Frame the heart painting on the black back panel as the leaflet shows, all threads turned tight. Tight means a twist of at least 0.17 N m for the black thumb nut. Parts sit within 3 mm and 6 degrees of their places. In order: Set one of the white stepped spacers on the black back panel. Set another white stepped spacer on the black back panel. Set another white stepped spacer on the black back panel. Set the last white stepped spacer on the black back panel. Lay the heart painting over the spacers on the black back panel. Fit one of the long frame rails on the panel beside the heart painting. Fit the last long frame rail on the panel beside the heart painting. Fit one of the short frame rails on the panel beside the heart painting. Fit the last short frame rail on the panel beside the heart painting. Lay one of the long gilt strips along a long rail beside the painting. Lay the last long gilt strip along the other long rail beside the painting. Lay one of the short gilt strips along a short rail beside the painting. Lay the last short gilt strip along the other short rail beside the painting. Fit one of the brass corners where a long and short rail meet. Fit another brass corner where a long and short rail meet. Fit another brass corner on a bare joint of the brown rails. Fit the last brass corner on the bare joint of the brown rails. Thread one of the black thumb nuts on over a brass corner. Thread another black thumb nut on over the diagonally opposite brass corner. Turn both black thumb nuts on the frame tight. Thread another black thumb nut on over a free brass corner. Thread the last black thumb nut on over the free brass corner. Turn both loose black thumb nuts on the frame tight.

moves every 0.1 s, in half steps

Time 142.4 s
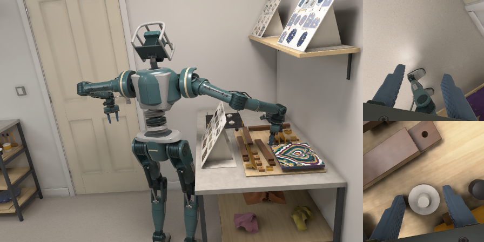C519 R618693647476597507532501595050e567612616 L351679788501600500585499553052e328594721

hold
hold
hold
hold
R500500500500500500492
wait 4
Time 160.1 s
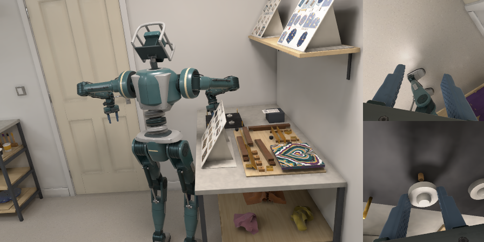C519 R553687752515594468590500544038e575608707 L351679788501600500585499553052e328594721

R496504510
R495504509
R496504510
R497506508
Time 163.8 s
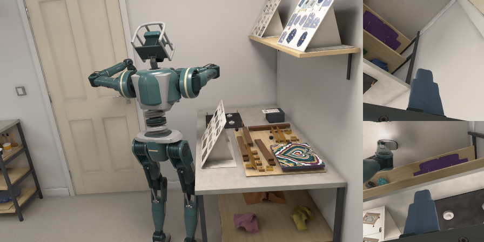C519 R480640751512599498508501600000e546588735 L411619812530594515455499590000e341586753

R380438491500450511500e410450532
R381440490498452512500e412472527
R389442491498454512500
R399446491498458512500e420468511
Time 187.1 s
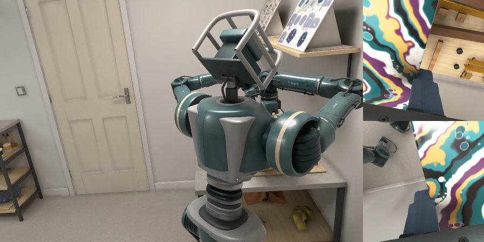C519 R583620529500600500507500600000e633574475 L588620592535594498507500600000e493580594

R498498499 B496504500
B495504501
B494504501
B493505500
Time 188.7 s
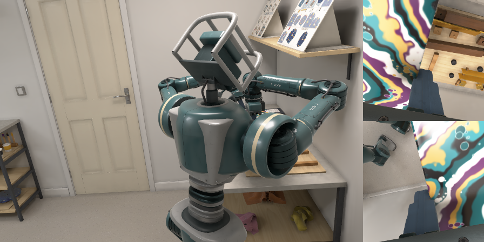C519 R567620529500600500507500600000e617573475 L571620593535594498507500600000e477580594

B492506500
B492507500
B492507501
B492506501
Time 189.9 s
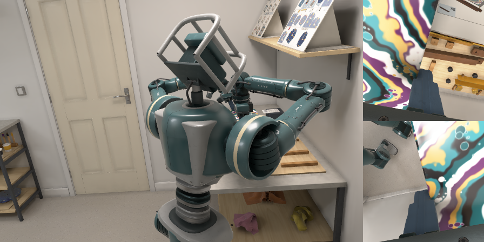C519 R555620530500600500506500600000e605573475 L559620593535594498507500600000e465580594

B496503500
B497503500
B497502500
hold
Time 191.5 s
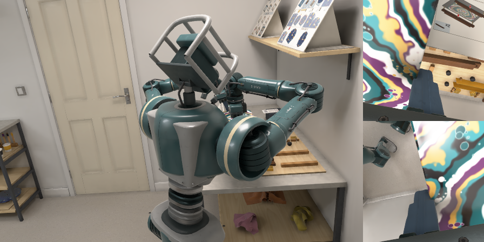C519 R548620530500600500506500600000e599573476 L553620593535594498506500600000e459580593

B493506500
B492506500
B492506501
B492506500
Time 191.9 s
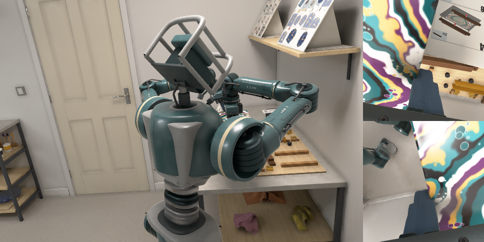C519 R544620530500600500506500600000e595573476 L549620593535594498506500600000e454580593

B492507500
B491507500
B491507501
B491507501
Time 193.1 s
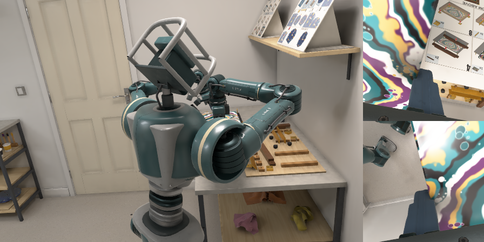C519 R531620530500600500506500600000e582573476 L535620593535594498506500600000e441580593

B495504500
B496503500
B496503500
B497502500
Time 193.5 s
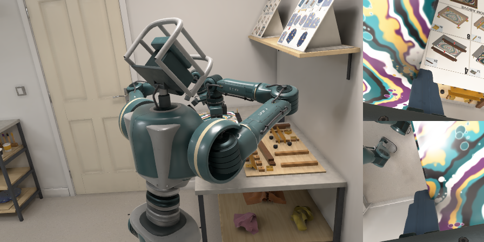C519 R529620530500600500506500600000e579573476 L533620593535594498506500600000e439580593

B498502500
hold
hold
hold
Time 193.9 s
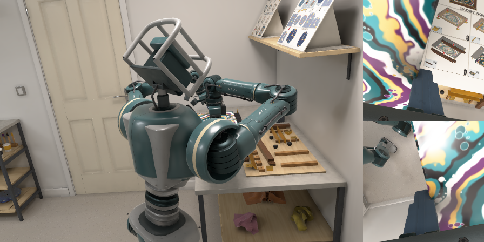C519 R528620530500600500506500600000e579573476 L532620593535594498506500600000e438580593

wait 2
R500500500 L500500500
hold
B500502500
B499503500
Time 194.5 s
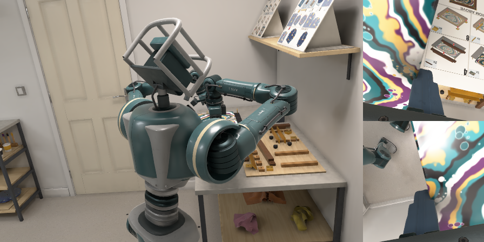C519 R528620530500600500506500600000e579574476 L532620593535594498506499600000e438580594

B498505500
B498506500
B498507500
B498508500
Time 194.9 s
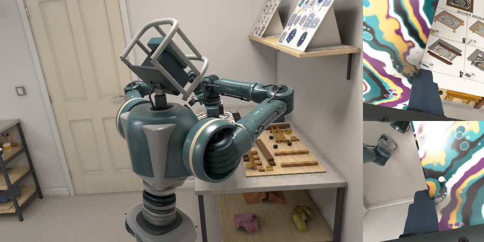C519 R525620532500600500506500600000e577574477 L530620595535594498506500600000e436580595

B497509501
B497510501
B497510500
B497510500
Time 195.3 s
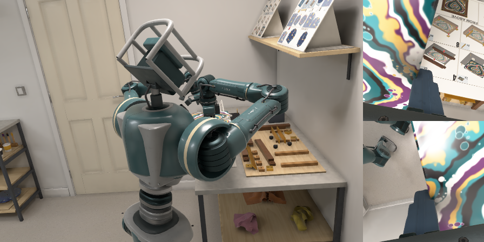C519 R522620534500600500506500600000e573574480 L526620598535594498506500600000e432580597

B497510500
B498510500
B498509500
B498508500
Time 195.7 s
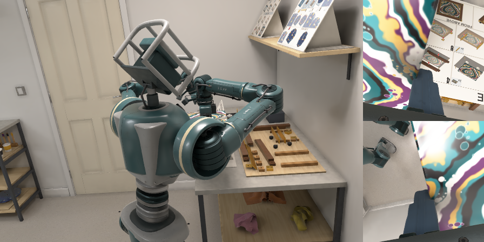C519 R519620537500600500506500600000e570574483 L523620600535594498506500600000e429580600

B498506500
B498505500
B499504501
hold
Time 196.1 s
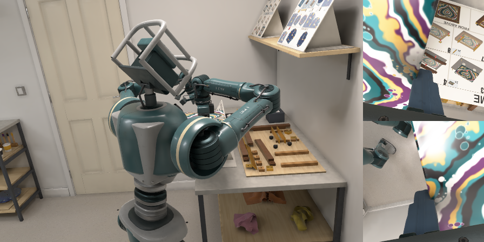C519 R517620538500600500506500600000e568574484 L521620602535594498506500600000e427580601

hold
B499501500
B499503500
B499504500
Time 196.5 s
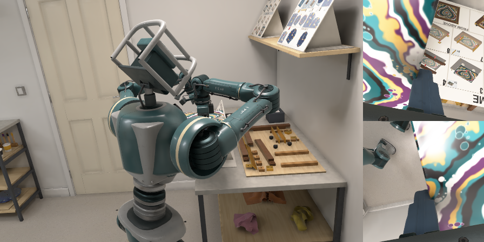C519 R516620538500600500506500600000e567574485 L520620602535594498506499600000e426580602

B499505500
B498507500
B497508500
B497509500
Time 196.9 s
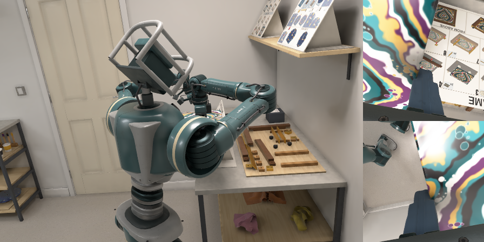C519 R514620540500600500506500600000e565574486 L518620604535594498506500600000e424580603

B497510500
B498510500
B497510500
B497510500
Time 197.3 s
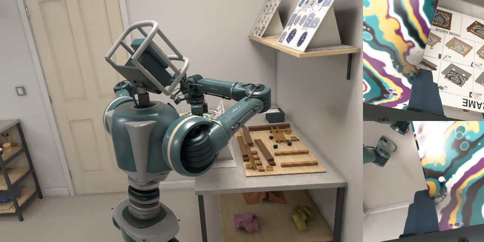C519 R510620543500600500506500600000e561574489 L514620607535594498506500600000e420580606

B497510501
B498509501
B498508500
B498507500
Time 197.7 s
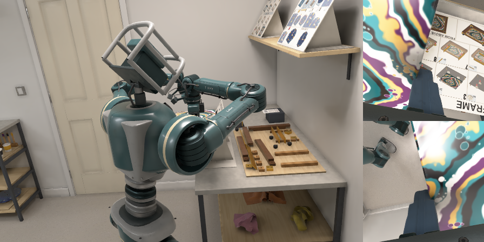C519 R507620545500600500506500600000e558574491 L511620609535594498506500600000e417580608

B498507500
B498505500
B499504500
hold
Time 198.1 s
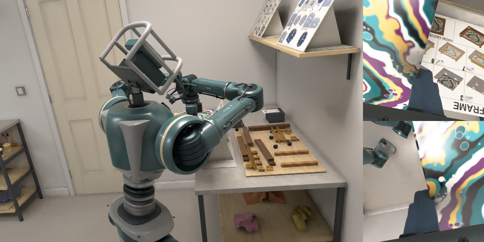C519 R505620547500600500505500600000e556574493 L509620610535594498506500600000e415580610

hold
B499501500
B499503500
B499504500
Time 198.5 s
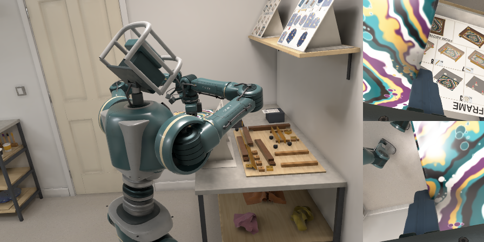C519 R504620547500600500505500600000e555574493 L508620610535594499506499600000e414580610

B499506500
B498507500
B497508500
B497509501
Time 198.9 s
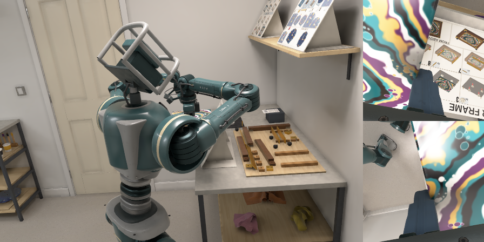C519 R502620549500600500505500600000e553574495 L506620612535594498506500600000e412580612

B497510501
B497510500
B497510500
B498510500
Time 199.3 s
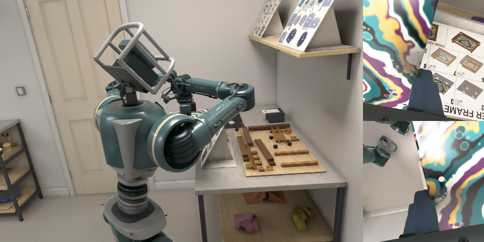C519 R498620551500600500505500600000e549574497 L502620615535594499505500600000e408580614

B498509500
B497509500
B497508500
B498507500
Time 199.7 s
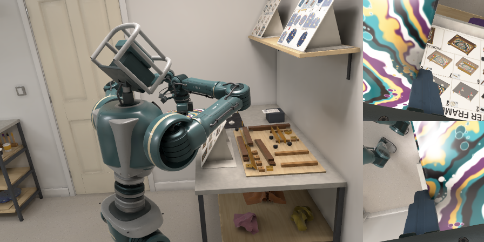C519 R495620554500600500505500600000e546574500 L499620617535594499505500600000e405580616

B499506500
B499505501
B499503501
hold
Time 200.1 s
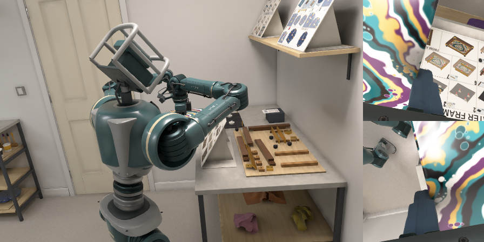C519 R493620555500600500505500600000e545574501 L497620619535594499505500600000e403580618

B499501499
B499502499
B499504500
B499505501
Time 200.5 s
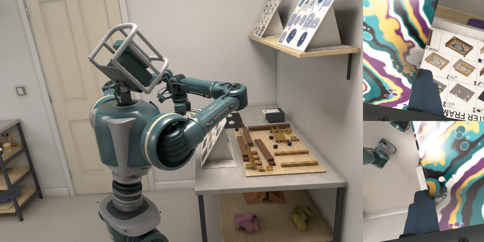C519 R492620555500600500505500600000e544574502 L496620619535594499505500600000e402580618

B498507501
B498508500
B498509500
B497510500
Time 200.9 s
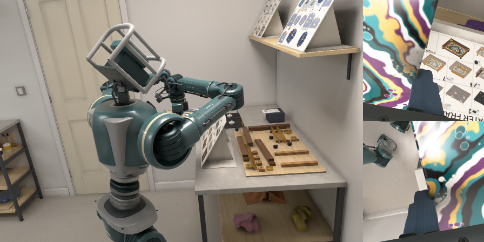C519 R490620558500600500505500600000e541574504 L493620621535594499505500600000e400580620

B497510500
B497510500
B497509500
B497509500
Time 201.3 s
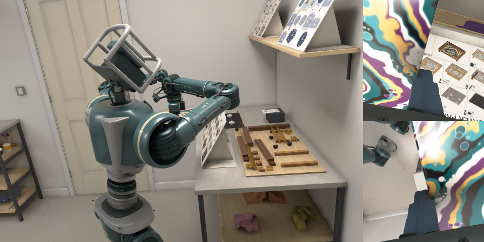C519 R486620560500600500505500600000e538574506 L490620624535594499505500600000e396580623

B498508500
B499507501
B499505501
hold
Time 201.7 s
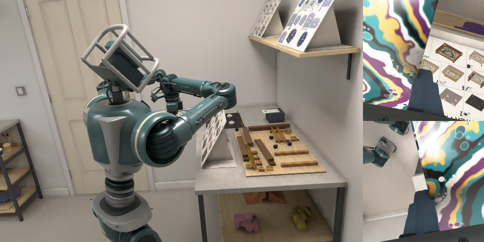C519 R484620562500600500505500600000e535574508 L487620626535594499505500600000e393580624

B499501500
hold
B501502500
B502504500
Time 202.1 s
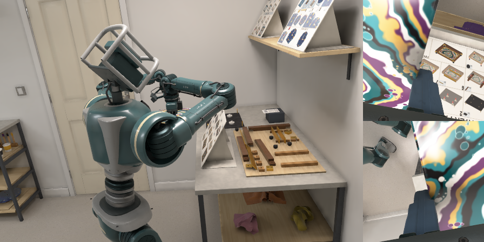C519 R483620562500600500505500600000e535574509 L487620626535594499505499600000e393580625

B502505500
B502506500
B502508500
B503509500
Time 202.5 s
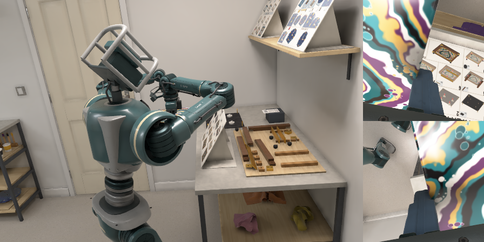C519 R482620565500600500505500600000e534574511 L486620629535594499505499600000e392580627

B503509500
B504509501
B503510501
B503510500
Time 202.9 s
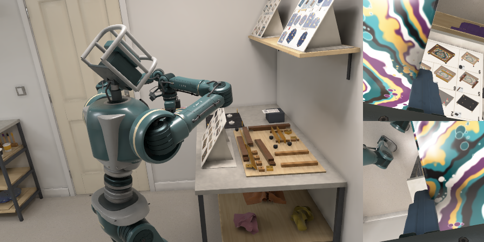C519 R481620569500600500505500600000e532574516 L484620633535594499505500600000e390580631

B503510500
B504509500
B503508500
B502506500
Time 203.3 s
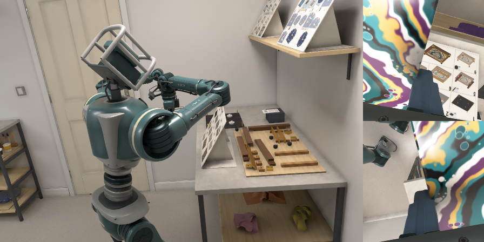C519 R480620573500600500505500600000e531574519 L483620637535594499505500600000e389580635

B502505501
B502504501
B501503500
hold
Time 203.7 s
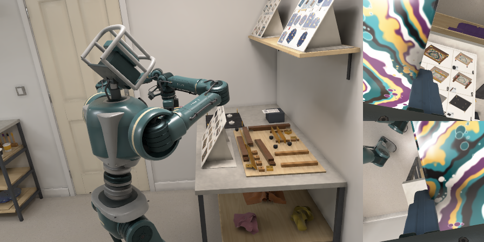C519 R479620575500600500505500600000e530574521 L482620638535594499505500600000e388580637

B500501500
B501502500
B501504500
B502505500
